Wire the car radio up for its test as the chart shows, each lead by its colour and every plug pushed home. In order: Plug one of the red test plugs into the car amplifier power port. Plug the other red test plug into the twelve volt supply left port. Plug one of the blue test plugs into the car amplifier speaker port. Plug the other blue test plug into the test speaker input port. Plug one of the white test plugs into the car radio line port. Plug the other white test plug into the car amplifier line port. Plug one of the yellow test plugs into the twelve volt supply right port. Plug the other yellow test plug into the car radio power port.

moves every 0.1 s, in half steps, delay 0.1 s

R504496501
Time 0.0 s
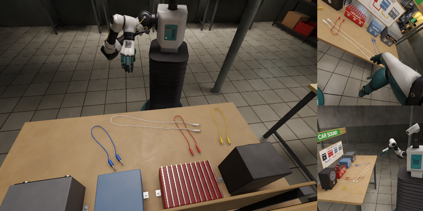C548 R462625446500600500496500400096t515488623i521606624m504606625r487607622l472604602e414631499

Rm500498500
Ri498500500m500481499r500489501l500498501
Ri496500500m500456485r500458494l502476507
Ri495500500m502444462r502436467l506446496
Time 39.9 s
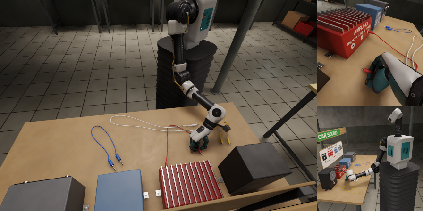C548 R557680337511590457403500476000t518534605i519556607m507543571r491540563l479539557e535635433

Rt500507497m500500497r500500497l500500498
R500490502t501513493i502486492m500500497r500500497l500500498
R500476502t502520488i503480486m500500497l500500498
R486456498t502519489i503481487m500500497r499501498l500501498
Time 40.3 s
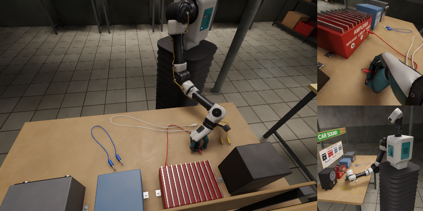C548 R557680337511590457403500476000t518534606i520556608m507543567r491540560l479540554e535635433

R460440494500502502500t501516491i503484490m500500497r499501498l500501498
R426440487t501511494i502488493m500500497r500501498l500501498
R400454481500504500500t501510495i502489494m500501498r500501498
R382470479500504500500l500501499
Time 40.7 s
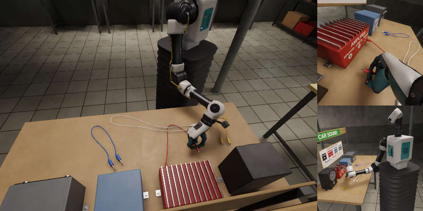C548 R549670335510590457403500477000t518534606i520555608m507543563r490541557l479541552e528635431

R378476477500504500500m500501500r499502499
R378480475502504500500
R380482475502504500500
R378486475500504502500
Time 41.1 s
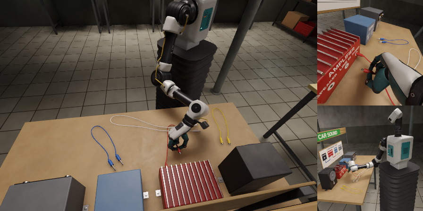C548 R524666330509590457402500480001t518534606i520555608m507545563r490542556l478542551e504630425

R380490473500504502500
R380492471500504500500
R382494471500504500500t502513493i502487491
R380502467500504502500t502515492i502485490
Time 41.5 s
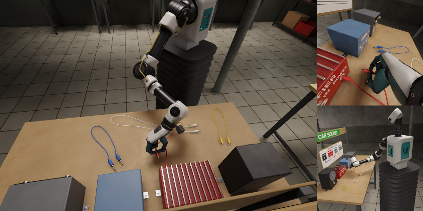C548 R499664324508590457402500482001t518534606i520555608m507545563r490543556l478542551e481615419

R384510461502504502500t502517490i503483488
R410520459502504500500t503519489i504482487
R452532459500504500500t503521487i504480485
R488534472t503522486i505479484
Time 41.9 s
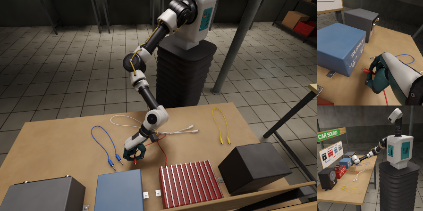C548 R476667316506590458401500485000t518534606i519555608m507545563r490543556l478542551e473605415

R504520486
R506506498
Rt503518489i504482487
Rt502514493i503486491m500501498r500501499l500501499
